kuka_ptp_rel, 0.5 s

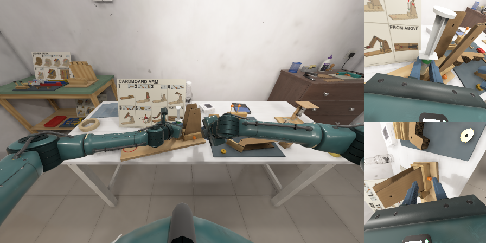R joints 81 41 -93 115 40 -69 -26, 529 -109 124, 66 13 -74, -69 -29 -66, 37. L joints 71 30 -93 98 5 -46 80, 604 20 115, 83 -38 -40, -42 -91 0, 20. Torso joints 324. Base. Head 0 38. Camera 116 0 515, 79 0 -62, 0 -100 0

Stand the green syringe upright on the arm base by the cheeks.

L: PTP_REL {A1 -2.51, A2 -0.57, A3 0.27, A4 -1.76, A5 -2.88, A6 1.12, A7 0.89}
L: GRIP(0.2)
